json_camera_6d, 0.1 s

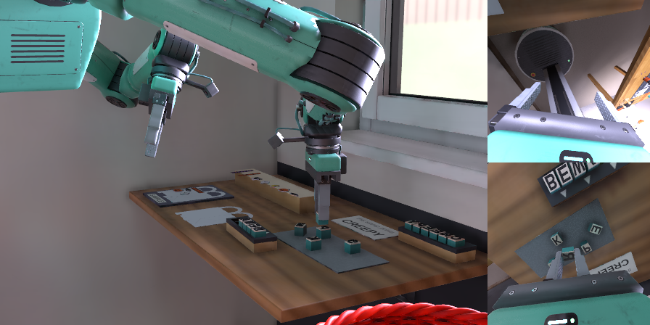R 155 97 1181, 2 98 20, -9 -20 98, 23. L -180 -34 1155, -20 95 -22, 15 -19 -97, 110. Camera 393, -1 -98 -19
{"right": {"position": [0.155, 0.097, 1.181], "rotation": [-0.996, 0.035, -0.082, -0.088, -0.202, 0.975], "gripper": 0.023}, "left": {"position": [-0.180, -0.034, 1.155], "rotation": [0.967, 0.229, 0.110, 0.155, -0.189, -0.970], "gripper": 0.110}}

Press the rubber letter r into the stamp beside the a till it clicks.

{"right": {"position": [0.112, 0.089, 1.199], "rotation": [-0.969, -0.036, 0.244, 0.246, -0.199, 0.948], "gripper": 0.000}, "left": {"position": [-0.180, -0.034, 1.155], "rotation": [0.967, 0.229, 0.110, 0.155, -0.189, -0.970], "gripper": 0.110}}
